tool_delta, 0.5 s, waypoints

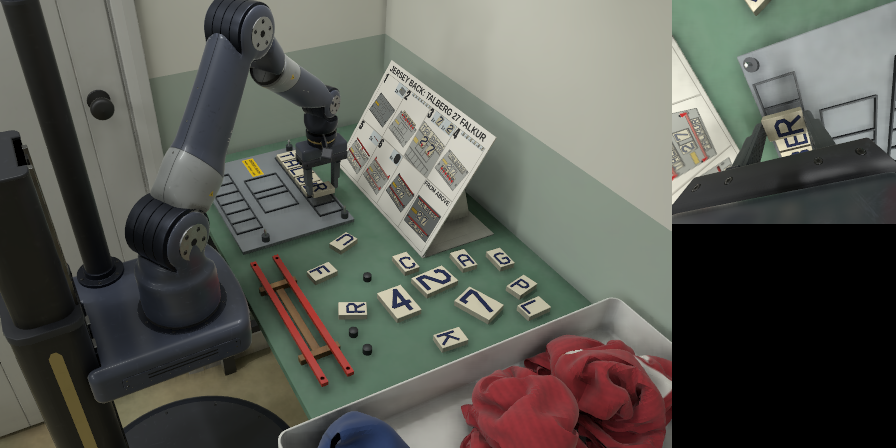R -34 870 1274, 0 100 0, -90 0 -44, 55. Base. Camera 925, 0 61 79, 100 0 0

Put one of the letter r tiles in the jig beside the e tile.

R501502508500500500490 B500500500
